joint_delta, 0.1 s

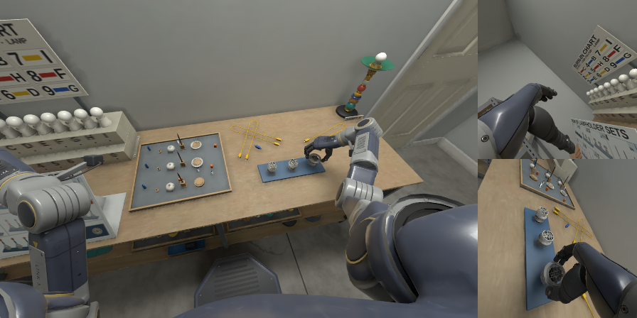R joints 46 50 -10 37 44 -92 -95, 509 -459 71, -3 1 -100, 57 82 -1, 54, tips 14 12 124, 24 80 125, 6 81 125, -10 41 61, -21 40 56. L joints 82 28 -73 134 -39 -82 34, 398 457 392, 34 71 -62, -45 -46 -77, 96, tips 15 12 123, 21 -106 124, 4 -106 125, -13 -107 122, -28 -104 102. Torso joints 609. Base. Head -11 53. Camera 106 -14 711, 58 -11 -81, -18 -98 0

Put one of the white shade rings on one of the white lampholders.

R502505507480510502485485t501503500i499498500m500498500r500500500l500499501 B500500500 E500500
